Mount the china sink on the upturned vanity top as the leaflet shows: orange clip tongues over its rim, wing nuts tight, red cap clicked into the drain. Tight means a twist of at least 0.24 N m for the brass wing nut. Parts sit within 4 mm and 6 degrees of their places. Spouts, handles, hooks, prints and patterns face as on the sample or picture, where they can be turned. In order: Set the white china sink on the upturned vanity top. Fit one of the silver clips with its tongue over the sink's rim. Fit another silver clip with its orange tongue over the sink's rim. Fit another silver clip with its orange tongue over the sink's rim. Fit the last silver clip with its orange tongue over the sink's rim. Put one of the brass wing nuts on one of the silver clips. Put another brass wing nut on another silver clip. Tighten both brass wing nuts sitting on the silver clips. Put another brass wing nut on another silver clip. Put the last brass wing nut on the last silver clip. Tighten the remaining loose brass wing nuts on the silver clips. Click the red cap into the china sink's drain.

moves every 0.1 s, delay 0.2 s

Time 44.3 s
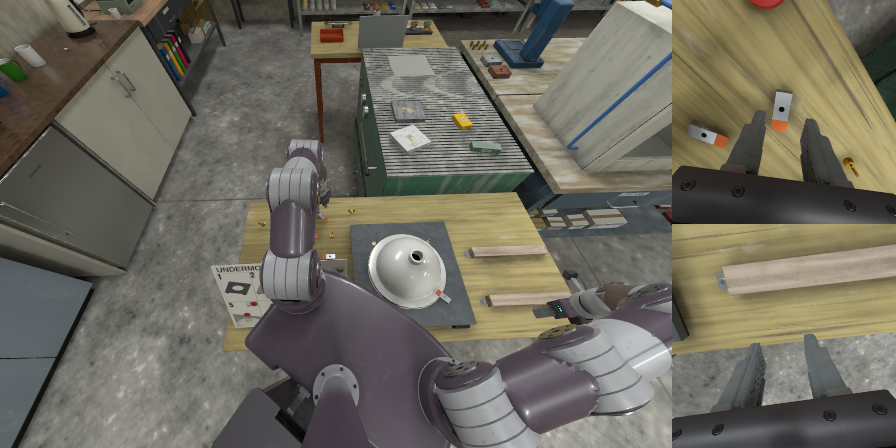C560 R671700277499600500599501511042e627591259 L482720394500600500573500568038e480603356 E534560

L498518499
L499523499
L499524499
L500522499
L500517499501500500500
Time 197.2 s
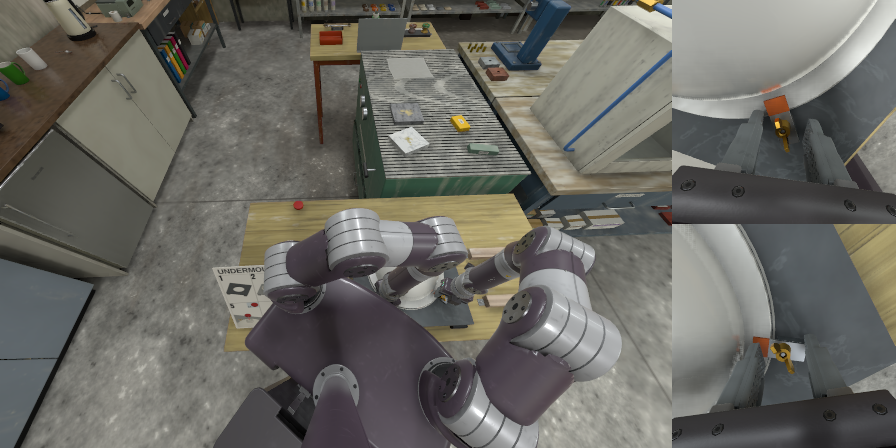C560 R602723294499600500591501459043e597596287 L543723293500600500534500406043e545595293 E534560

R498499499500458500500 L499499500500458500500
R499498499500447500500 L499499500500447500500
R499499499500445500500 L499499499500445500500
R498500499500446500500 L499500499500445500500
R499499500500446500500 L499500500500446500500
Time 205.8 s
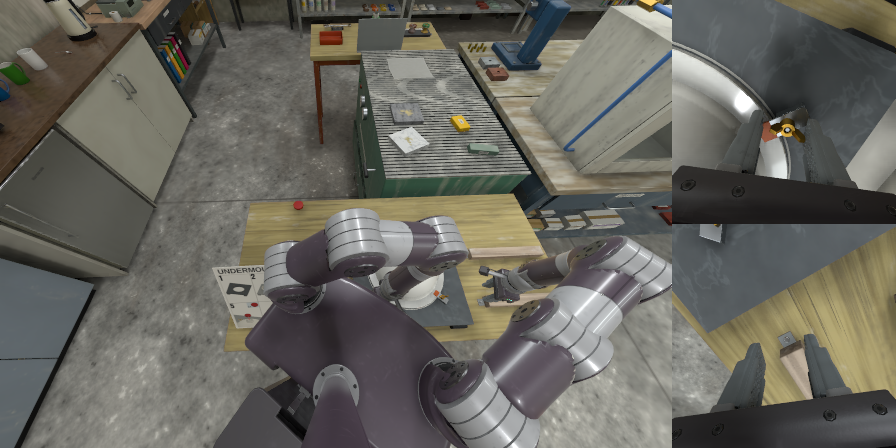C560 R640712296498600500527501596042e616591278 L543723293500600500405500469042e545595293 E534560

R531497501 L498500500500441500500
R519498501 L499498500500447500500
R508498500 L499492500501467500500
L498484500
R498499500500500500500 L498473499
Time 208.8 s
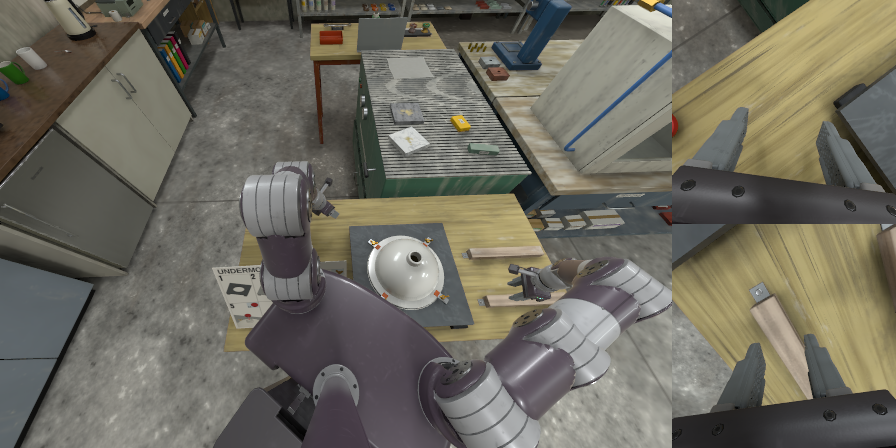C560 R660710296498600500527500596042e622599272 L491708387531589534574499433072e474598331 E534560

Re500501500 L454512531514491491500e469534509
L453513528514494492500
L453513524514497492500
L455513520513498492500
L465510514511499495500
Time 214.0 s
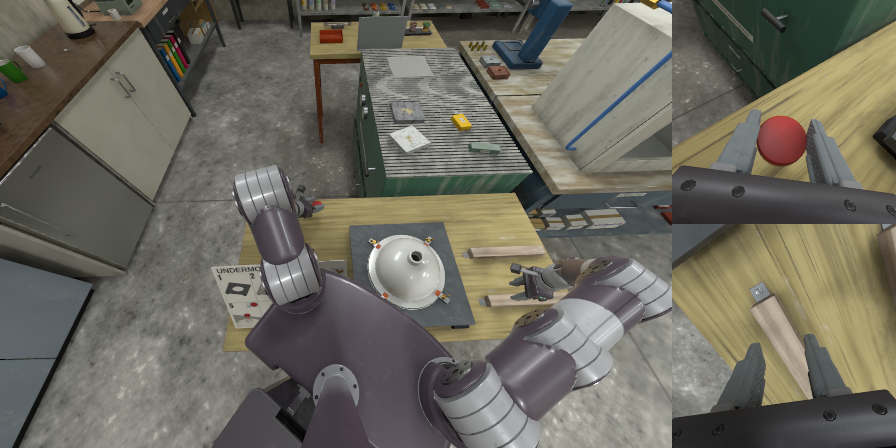C560 R660708296499600500527501596042e623598272 L482712397557559557571500430048e459616334 E534560

Re500501500 L546480465500514499500e519474505
Re500501501 L546480464500514499500e521475504
Re500501501 L546480463500513499500e523476502
Re500501500 L545480462500513499500e524477501
Re500501500 L543480461500514499500e525479497
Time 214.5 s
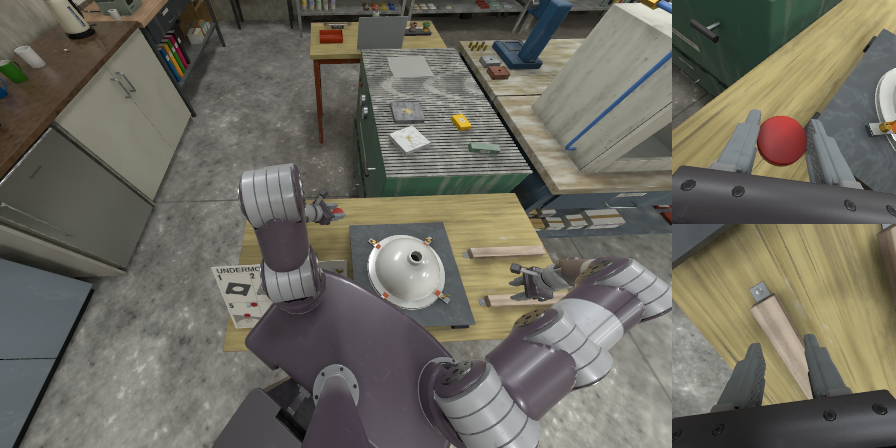C560 R660708296498600500527501596042e622598272 L504703381568559544555500416048e469602335 E534560

Re500501500 L542479460500514499500e526479496
Re500501500 L541480459500514499500e528480496
Re500501500 L541480458500514499500e529480492
L540480457500514499500
L538480457500513499500
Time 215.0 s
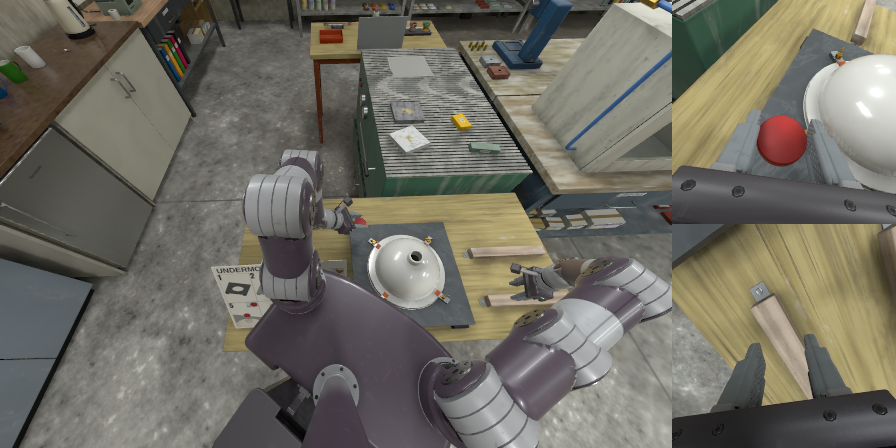C560 R660708296498600500527500596042e622597272 L528692360576559526533500406048e482590333 E534560

L537480456500513499500
L536480455500514499500
L534481456500514499500
L531482459500512499500
L523486468499509499500
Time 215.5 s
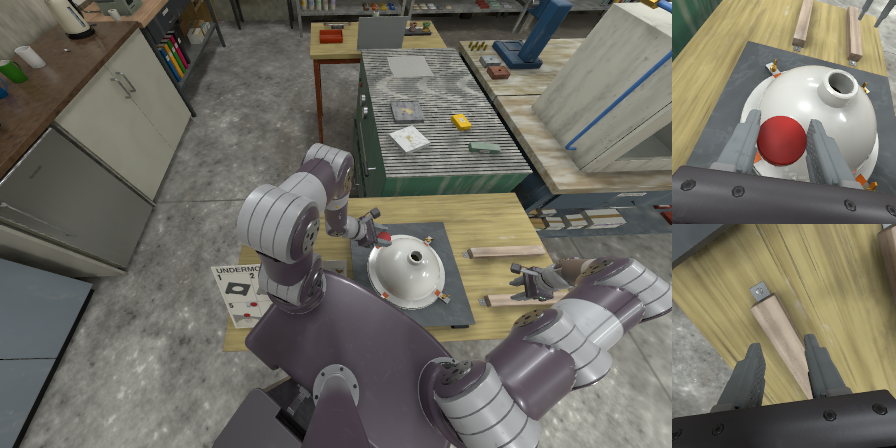C560 R660708296498600500527500596042e622597272 L548683338580559509510500401048e496580324 E534560

L515490479499506499500
L507495490
L501497497500502500500
hold
hold
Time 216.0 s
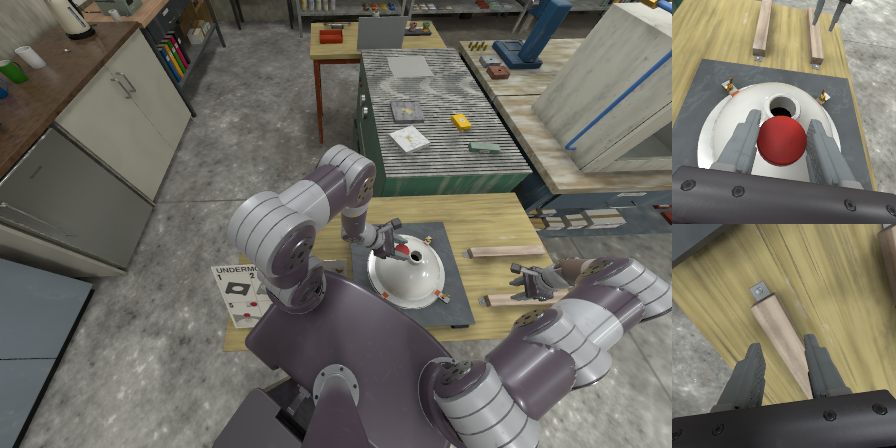C560 R660708296498600500527500596042e622597273 L559677325581558497497500400048e503575316 E534560

L499500499
hold
L502499499
L506499499
L514501499
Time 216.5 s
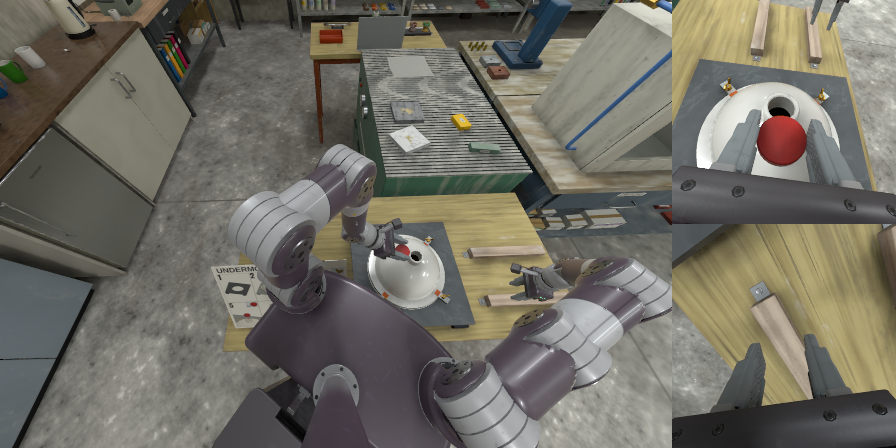C560 R660708296498600500527500596042e622597272 L559677324581559496496500400048e503575316 E534560

L523502499
L527503499
L528503499
L521504499500499499500
L510506499
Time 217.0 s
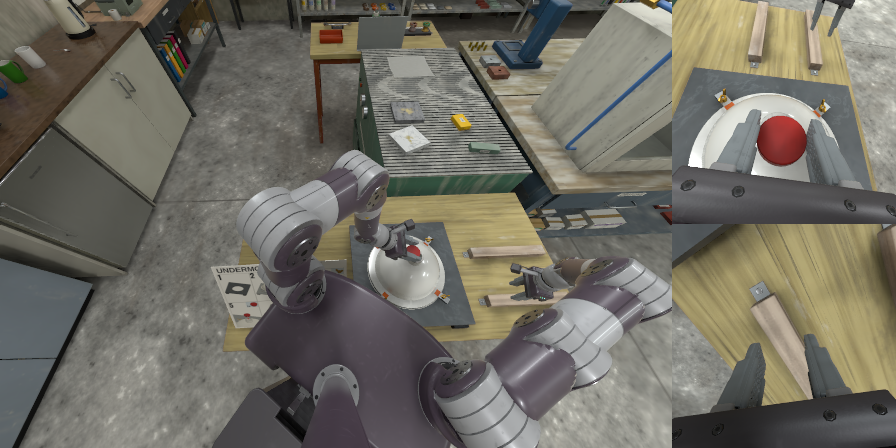C560 R660708296498600500527500596042e622597272 L570678324581559496496500400048e508577314 E534560

L501508500
L498508500
L498508500
L499508500
L499508499
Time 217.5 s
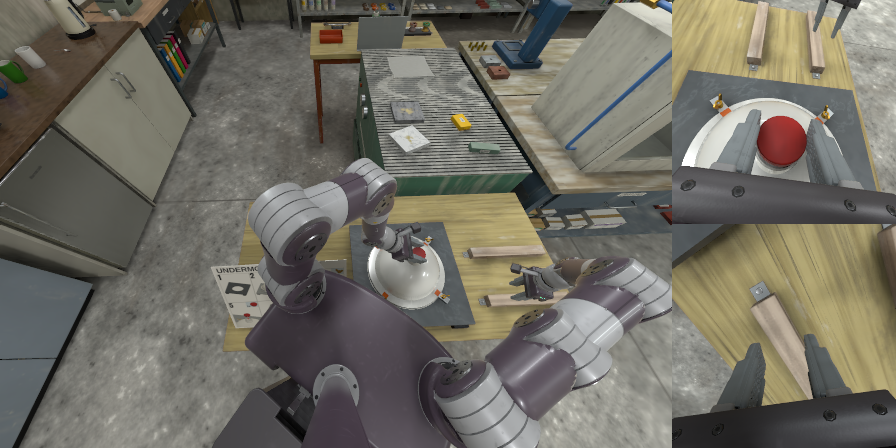C560 R660708296498600500527500596042e622597272 L574682324582558497496500400048e513581314 E534560

L499507500
L499504499
L499504499
hold
L499504499500500501500
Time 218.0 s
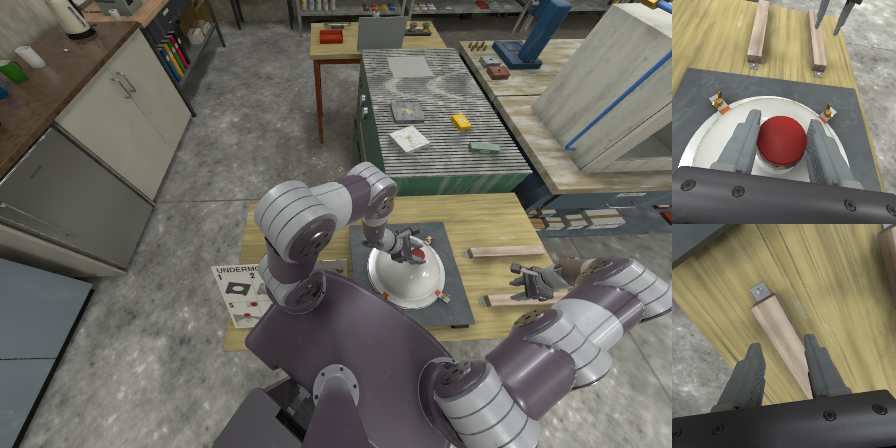C560 R660708296498600500527500596042e623597273 L575685324582557497497500400048e514584315 E534560

hold
hold
L499506499
L499508499
L500508499
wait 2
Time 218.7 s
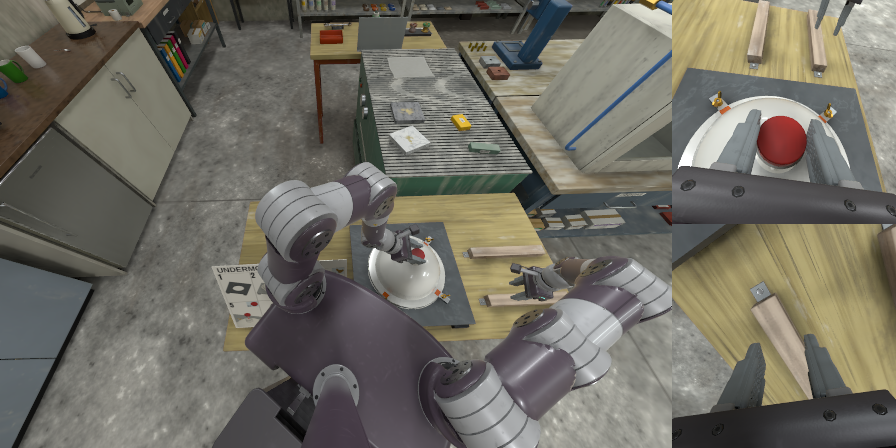C560 R661708297499600500527500596042e623598273 L575685325582557497497500400048e515585316 E534560

L500505499
L499503499
L499500499
L499498499
L499497499
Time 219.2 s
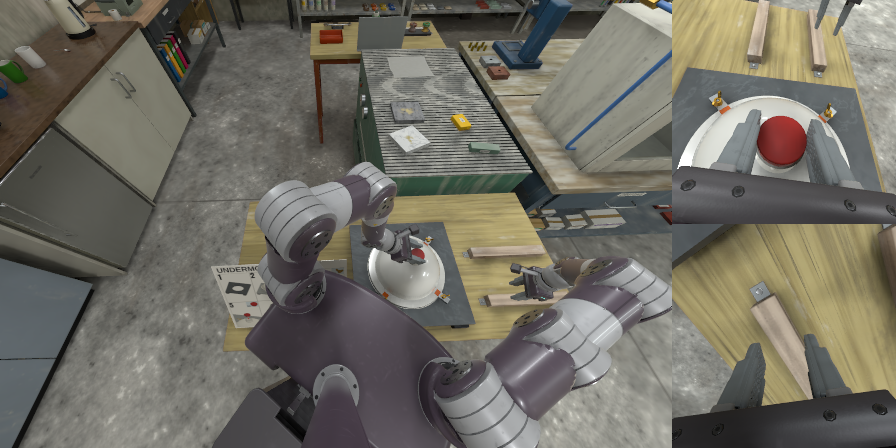C560 R660708297498600500527500596042e622598273 L575685324582557497497500400048e514585315 E534560

hold
hold
L498499499
hold
hold
hold
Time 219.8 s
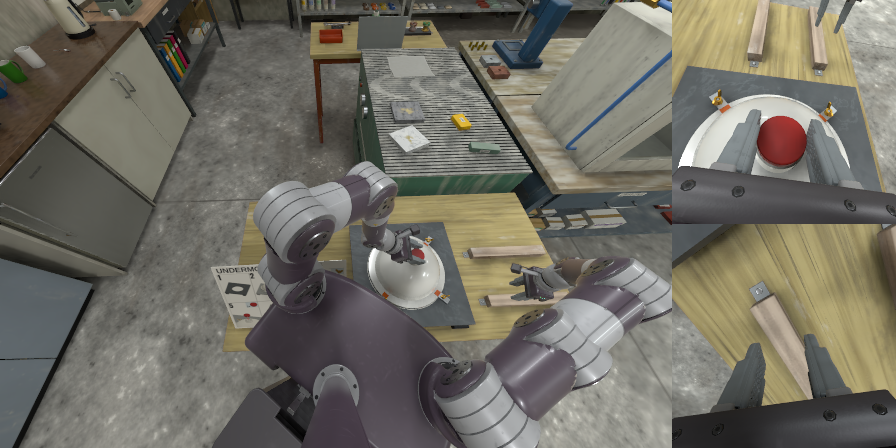C560 R660708296498600500527501596042e622597272 L574685324581558497497500400048e513584314 E534560

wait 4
L499499499500500500524
hold
hold
hold
L498498501
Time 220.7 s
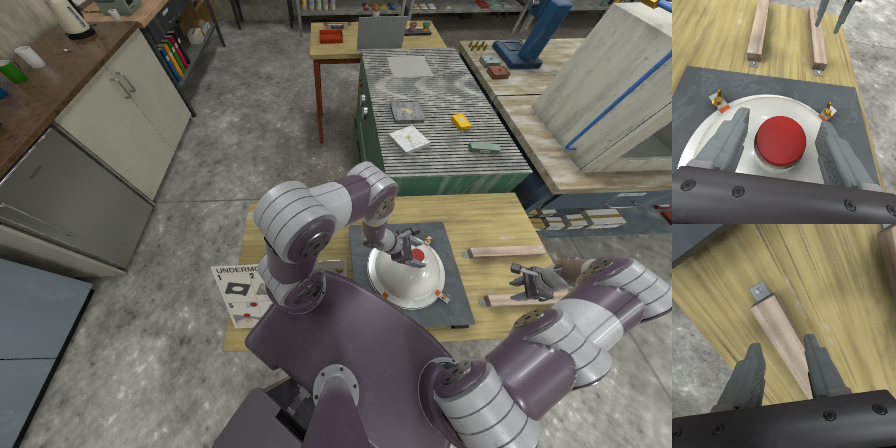C560 R660708296498600500527500596042e622597272 L574685324581558497497500400072e514584314 E534560

L498493500
L498487499
L496478499
L494471500
L490468500
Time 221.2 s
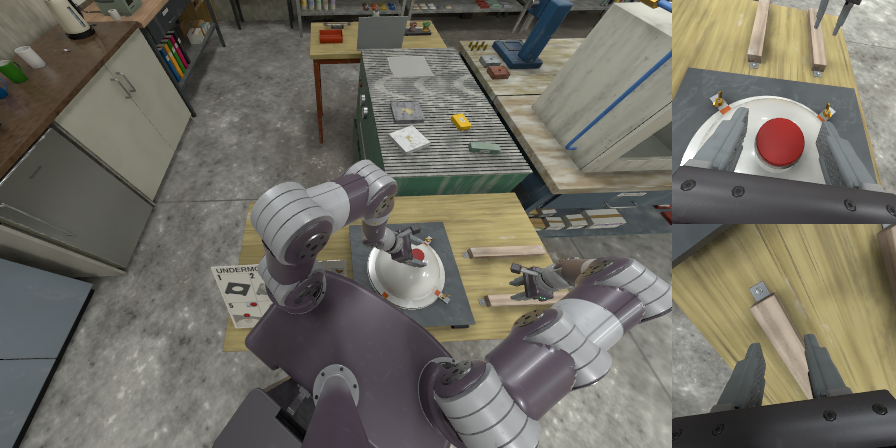C560 R660708296498600500527501596042e622597272 L574682324581558497497500400072e513582314 E534560

L487470500
L489477501
L493486500
L497493500
hold
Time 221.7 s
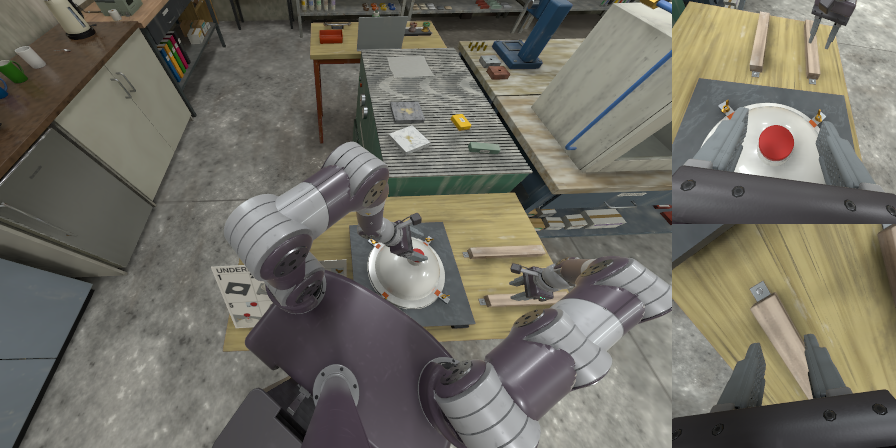C560 R660708296498600500527500596042e622597272 L570668324581558497497500400072e506569311 E534560

hold
hold
hold
hold
L497500500
hold
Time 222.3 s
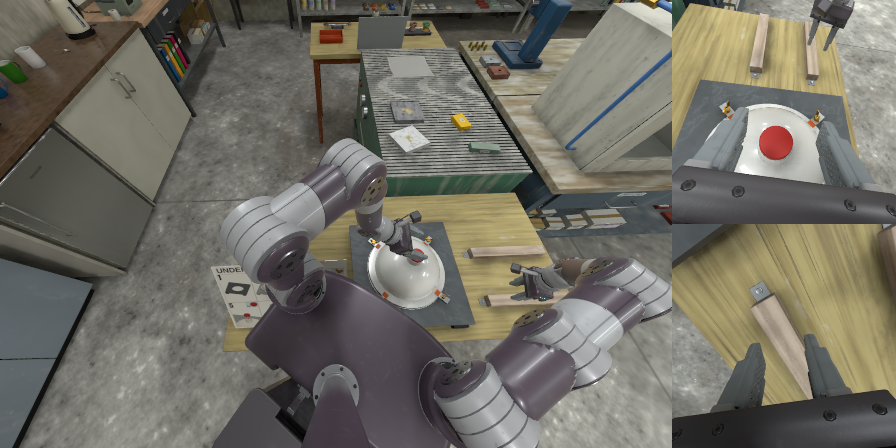C560 R660708296498600500527500596042e622597272 L570667324581558497497500400072e505567310 E534560

hold
hold
hold
hold
hold
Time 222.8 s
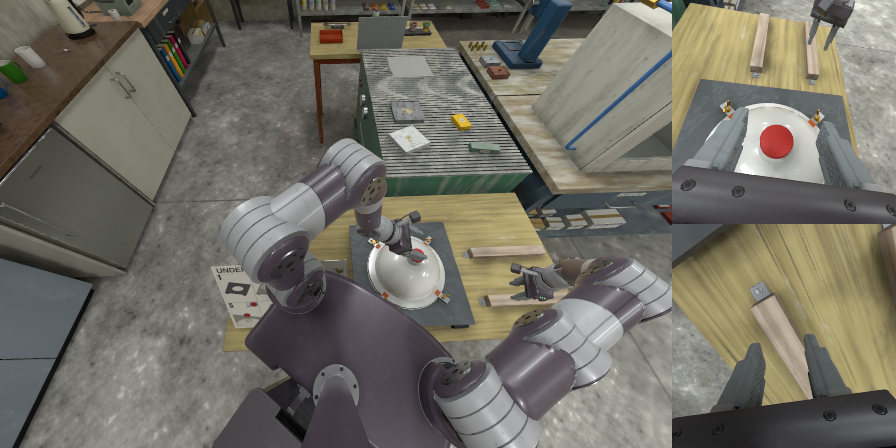C560 R660708296498600500527500596042e622597272 L569667324581558497497500400072e505568310 E534560

hold
hold
hold
hold
hold
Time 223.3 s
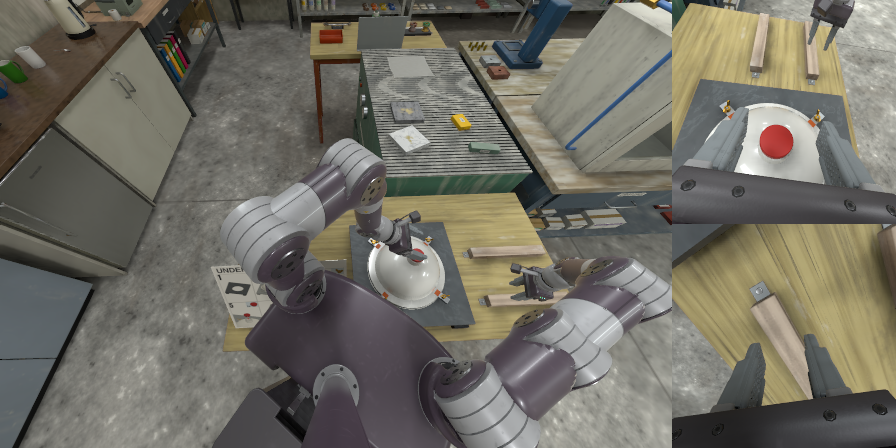C560 R660708296498600500527500596042e622597272 L569667324581558497497500400072e505568310 E534560

done
